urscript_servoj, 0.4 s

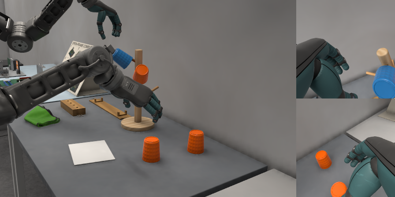R joints -16 35 7 124 17 -63 88, 496 -361 983, 47 44 -77, 57 -81 -12, 82, tips 15 -2 124, 21 95 126, 4 95 126, -13 96 121. L joints 53 9 -45 102 11 -103 53, 589 18 1171, 13 -4 -99, -98 -12 -13, 49, tips 15 -15 124, 21 -79 125, 4 -79 125, -12 -80 122. Torso joints 453. Base. Camera 7 -1094 1262, 55 79 -27, 82 -56 2
servoj([-0.2790, 0.6123, 0.1176, 2.1678, 0.2932, -1.1044, 1.5272]) # right
rq_move(37) # right
set_thumb([0.015, -0.002, 0.124]) # right
set_index([0.021, 0.095, 0.126]) # right
set_middle([0.004, 0.095, 0.126]) # right
set_ring([-0.013, 0.096, 0.121]) # right
servoj([0.9239, 0.1550, -0.7768, 1.7782, 0.1916, -1.8028, 0.9255]) # left
rq_move(124) # left
set_thumb([0.015, -0.015, 0.124]) # left
set_index([0.021, -0.079, 0.125]) # left
set_middle([0.004, -0.079, 0.125]) # left
set_ring([-0.012, -0.080, 0.122]) # left
set_torso([0.453])
set_base([0.000, 0.000, 0.0000])

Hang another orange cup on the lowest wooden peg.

servoj([-0.3438, 0.6407, 0.0678, 2.1240, 0.1213, -1.0776, 1.5093]) # right
rq_move(36) # right
servoj([1.1489, -0.0042, -0.8815, 1.4035, 0.2442, -1.9109, 1.1739]) # left
set_torso([0.454])
set_base([0.000, 0.000, -0.0004])
